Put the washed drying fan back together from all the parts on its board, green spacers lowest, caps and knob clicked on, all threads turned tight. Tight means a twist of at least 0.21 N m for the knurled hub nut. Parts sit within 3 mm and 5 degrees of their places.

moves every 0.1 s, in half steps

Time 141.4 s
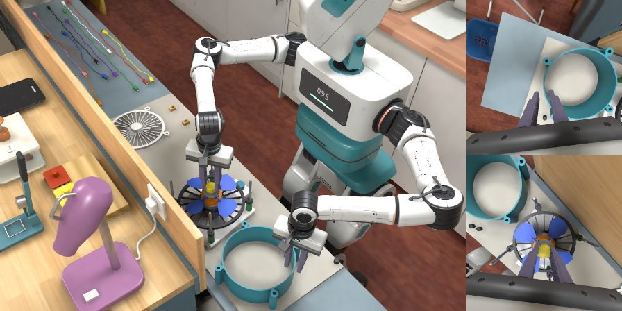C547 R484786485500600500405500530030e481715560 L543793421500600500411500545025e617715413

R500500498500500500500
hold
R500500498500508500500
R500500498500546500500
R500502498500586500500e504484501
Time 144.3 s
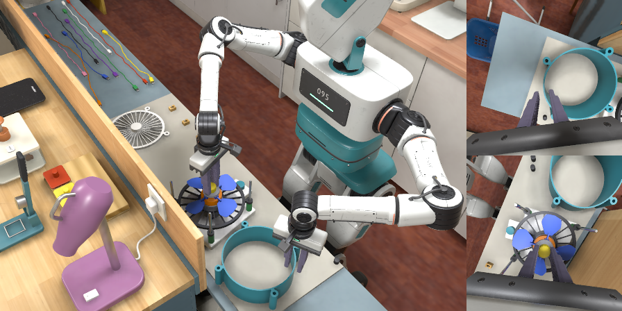C547 R485786485500600500442500419029e490695556 L543793421500600500411500545025e617715413

R502506498500608500500
R500506498500602500500
R500506498500562500500
R502504498500520500500
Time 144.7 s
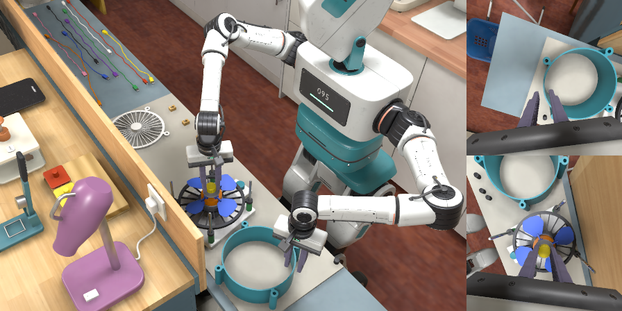C547 R484786485500600500401500483029e493691554 L543793421500600500411500545025e617715413

hold
hold
R502504498500500500512
hold
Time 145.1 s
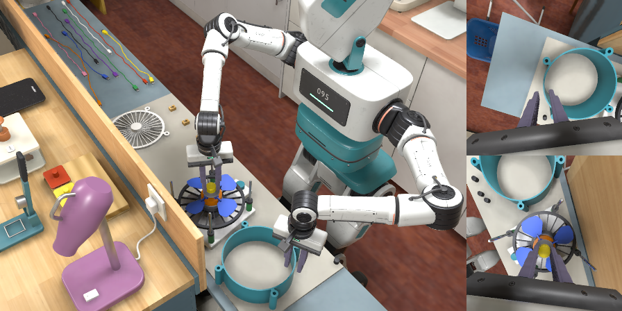C547 R484786485500600500401500486029e493691554 L543793421500600500411500545025e617715413

hold
hold
R498502500500490502500
R498500502500452502500
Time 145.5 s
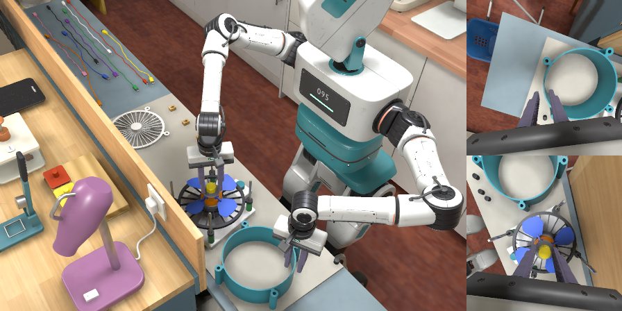C547 R485787485499600500403499477041e493691554 L543793421500600500411500545025e617715413

R500498500500412500500
R500498500500396500500
R500498500500392500500
R502500502502392500500
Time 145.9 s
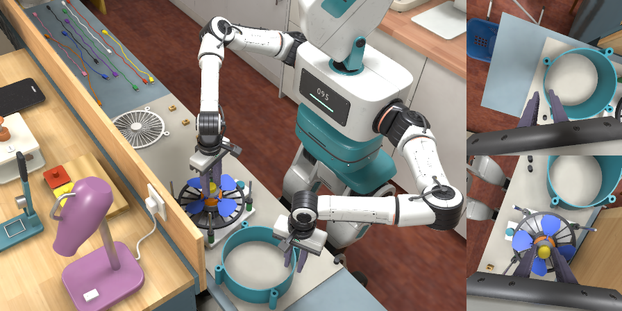C547 R485786485500600500448500415041e489696556 L543793421500600500411500545025e617715413

R500500500500392500500
R498500500500392500500e489516506
R500500500500392500500
R500500500500392500500
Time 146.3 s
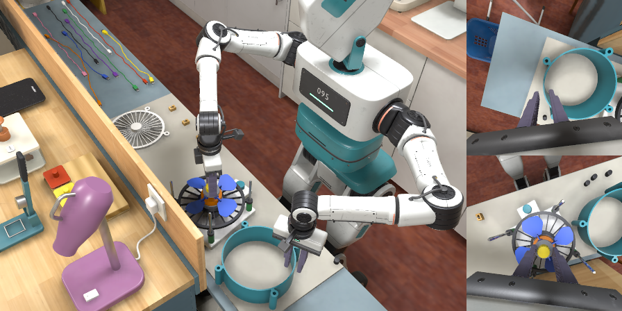C547 R485786485500600500528500404041e486700558 L543793421500600500411500545025e617715413

R500500502500392500500
R500500500500392500500
R500500500500392500500
R500500500500392500500e495510503
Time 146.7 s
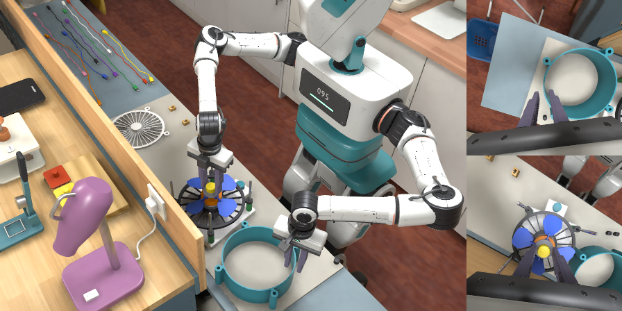C547 R485786485500600500590500456041e484704559 L543793421500600500411500545025e617715413

R500500500500392500500
R500500500500392500500
R498500500500392500500
R500502500500392500500
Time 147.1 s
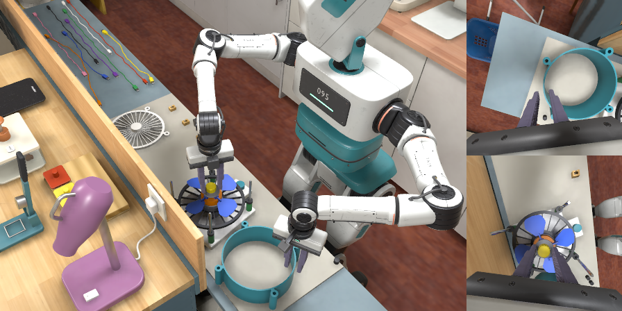C547 R485786485500600500593500537041e483707559 L543793421500600500411500545025e617715413

R500500500500392500500
R500500500500392500500e498508502
R498500500500392500500
R500500500500392500500
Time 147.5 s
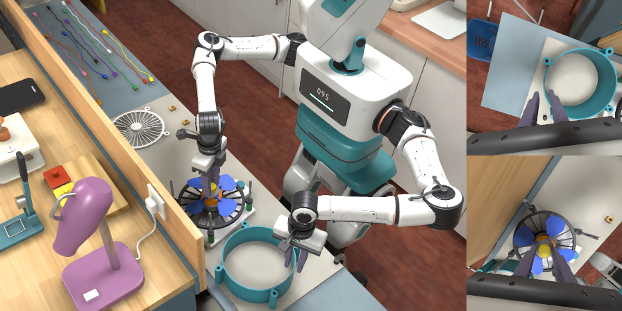C547 R485786485500600500536500593041e482710560 L543793421500600500411500545025e617715413

R500500500500392500500
R500500500500390500500
R500500500500390500500
R500502500502392502500e500502498
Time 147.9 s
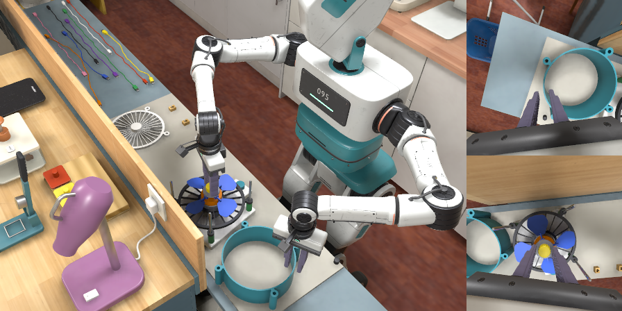C547 R485786485500600500464500593041e481714560 L543793421500600500411500545025e617715413

R500502500502392502500
R502498498500392500500
R500500500500400500460
R498500500500438500500
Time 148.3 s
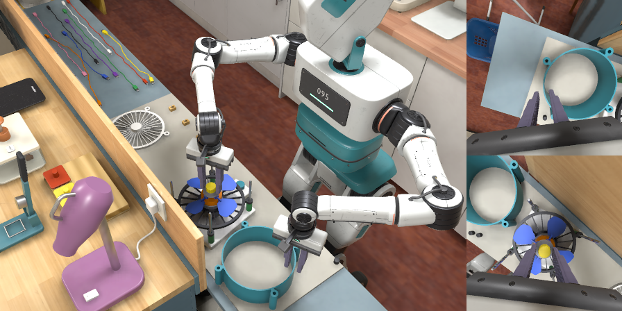C547 R485786485500600500406500533041e481715560 L543793421500600500411500545025e617715413

hold
R502500498500498500500
hold
R502500500
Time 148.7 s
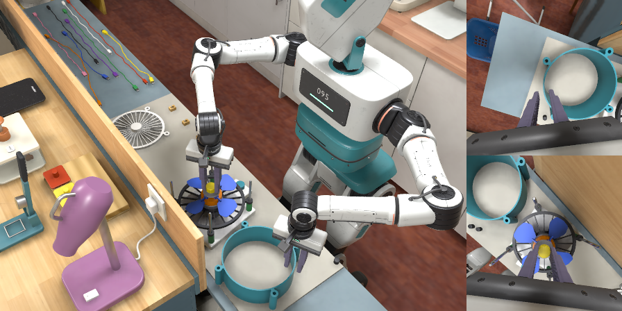C547 R484786485500600500405500530030e481715560 L543793421500600500411500545025e617715413

R502500500500506500500
R502502500500546500500
R502502500500588500500
R502504500500606500500e503490496
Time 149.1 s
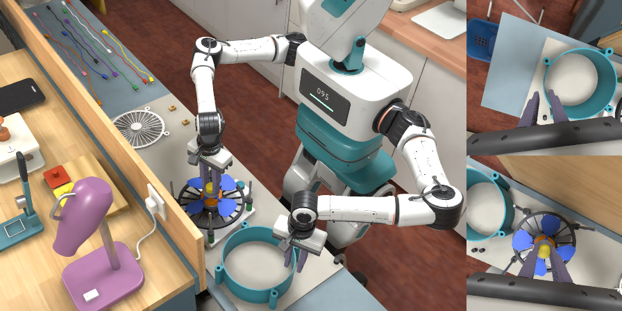C547 R484786485500600500426500568030e481715560 L543793421500600500411500545025e617715413

R502504500500602500500
R502504500500562500500
R502504500500522500500
hold
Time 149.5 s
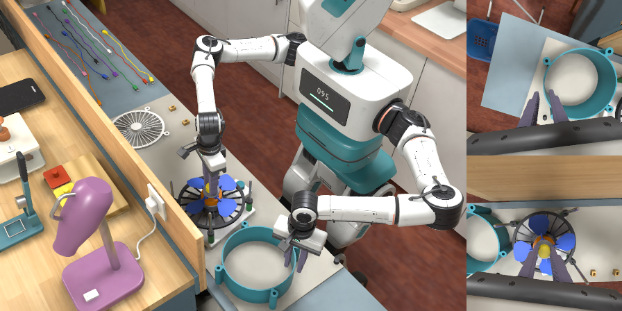C547 R484786485500600500457500590030e481713560 L543793421500600500411500545025e617715413

hold
R502506500500542500500
R502506500500584500500
R502506500498598500500e502488500
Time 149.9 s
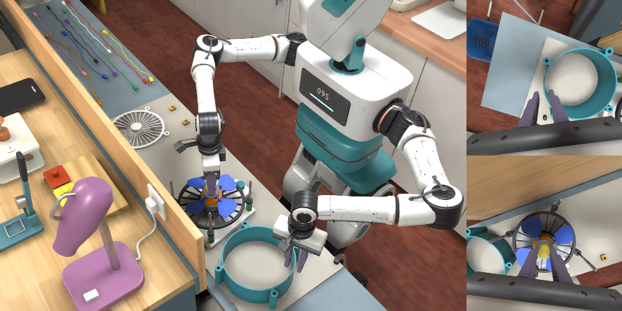C547 R484786485500600500496500600030e481713560 L543793421500600500411500545025e617715413

R502506500498600500500
R502506500498600500500
R502506498498600500500
R502506498498600500500
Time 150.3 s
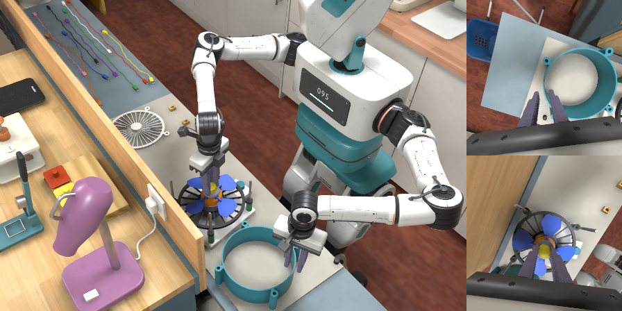C547 R484786485500600501566500575030e482710559 L543793421500600500411500545025e617715413

R502506498498600500500e504486501
R502506498498600500500
R502506498498600500500
R502506498498602502500
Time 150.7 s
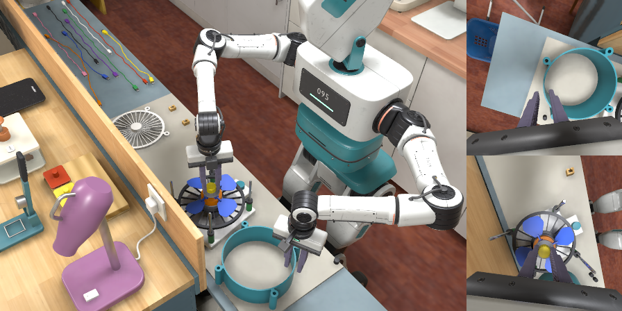C547 R484786485500600500600500509030e483707559 L543793421500600500411500545025e617715413

R502506498500602502500
R502506498500600502500
R502506498500600502500e507482497
R500506498500600502500
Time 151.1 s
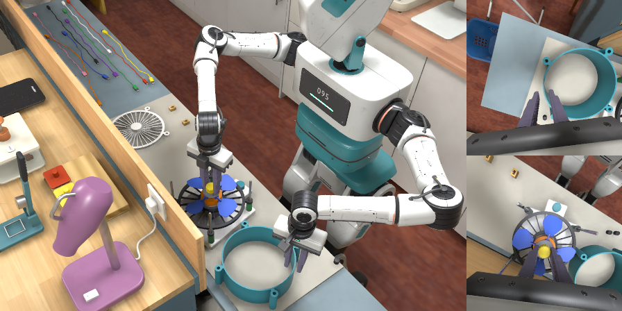C547 R485786485500600500578500438030e484704559 L543793421500600500411500545025e617715413

R500506498500600502500
R500506498500600502500
R500506498500600502500e511480494
R500506498500600500500
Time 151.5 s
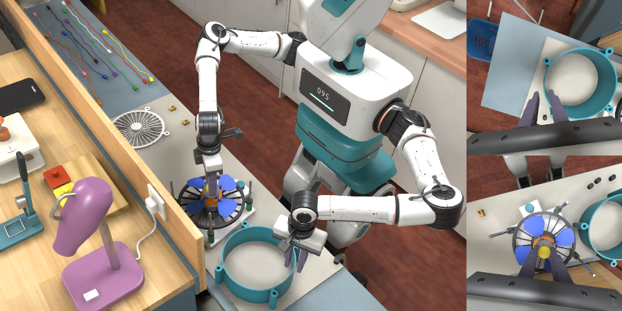C547 R485786485500600500524500403030e486701558 L543793421500600500411500545025e617715413

R500506498500594500500
R500506498500558502500
R500506500500520500500
hold
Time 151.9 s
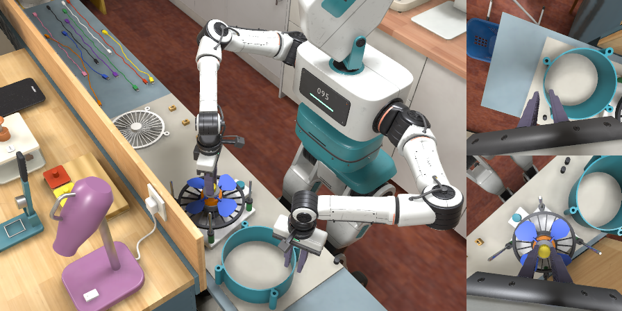C547 R485786485500600500479500402030e487699557 L543793421500600500411500545025e617715413

hold
R500506498500542500500
R500506498500584500500
R500506498500598500500
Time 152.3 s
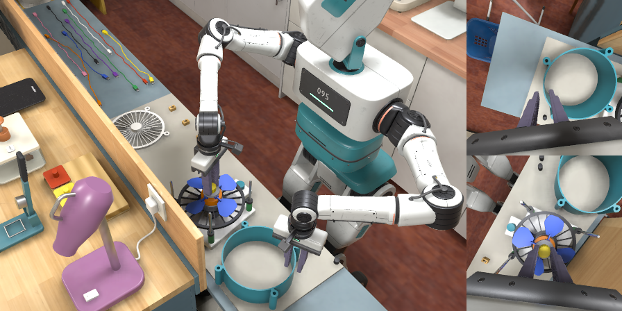C547 R485787485500600500443500418030e488697557 L543793421500600500411500545025e617715413

R500506500500600500500e516478489
R500506500500600500500
R500506500500592500500
R502506500500558500500
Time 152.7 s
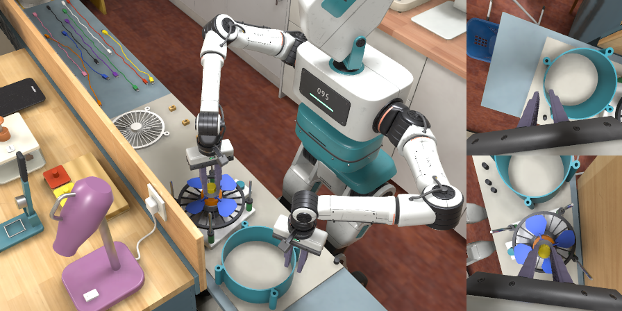C547 R485787485500600500404500473030e491693555 L543793421500600500411500545025e617715413

R502506500500522500500
hold
hold
R502506500500500500512
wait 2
